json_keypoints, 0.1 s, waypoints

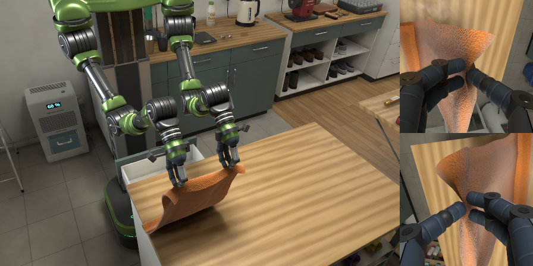R 778 -93 1144, 22 0 -97, -97 0 -22, 0, tips 0 -9 143, 12 9 145, -12 9 145. L 779 89 1146, 23 0 -97, 97 -1 23, 1, tips 0 9 144, 12 -10 145, -12 -9 146. Base. Camera 1425 -376 1901, -69 37 -62, 46 89 2
{"right": {"points": [751.7, -93.1, 1261.3, 788.3, -93.4, 1146.6, 768.5, -93.4, 1142.1], "thumb": [0.0, -8.6, 142.6], "index": [11.5, 8.6, 144.7], "middle": [-11.5, 9.0, 144.7]}, "left": {"points": [750.8, 89.8, 1263.1, 789.2, 89.1, 1148.9, 768.3, 89.4, 1143.9], "thumb": [0.0, 9.3, 143.5], "index": [11.5, -9.5, 145.0], "middle": [-11.5, -9.1, 145.5]}, "base": [0.0, 0.0, 0.000]}

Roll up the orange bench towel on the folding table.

{"right": {"points": [756.2, -93.1, 1336.9, 803.2, -93.5, 1226.0, 783.7, -93.4, 1219.6], "thumb": [0.0, -7.0, 142.1], "index": [11.5, 7.2, 144.2], "middle": [-11.5, 7.3, 143.9]}, "left": {"points": [763.2, 89.7, 1341.0, 803.5, 89.1, 1227.5, 784.0, 89.3, 1222.4], "thumb": [0.0, 5.0, 142.1], "index": [11.5, -6.7, 143.9], "middle": [-11.5, -5.9, 144.5]}, "base": [-0.2, 0.0, 0.000]}
